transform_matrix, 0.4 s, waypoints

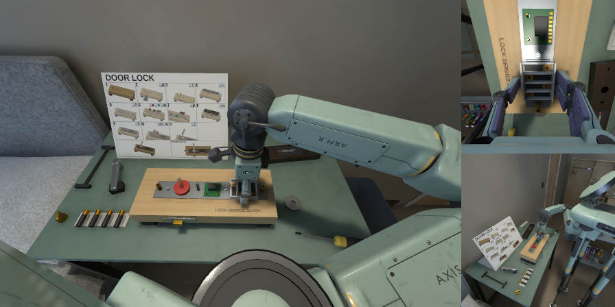R 488 95 109, 0 0 -100, 94 35 0, 65. Base. Head 22 48. Camera 229 29 536, 62 25 -74, 37 -93 0
matrix: -0.348 0.937 0.001 0.488 0.937 0.348 0.002 0.095 0.002 0.002 -1.000 0.109; gripper: 0.065
base: 0.000 0.000 0.000
head: 0.383 0.839

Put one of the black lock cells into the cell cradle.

matrix: -0.348 0.938 0.003 0.477 0.938 0.348 0.003 0.115 0.002 0.003 -1.000 0.156
head: 0.380 0.838
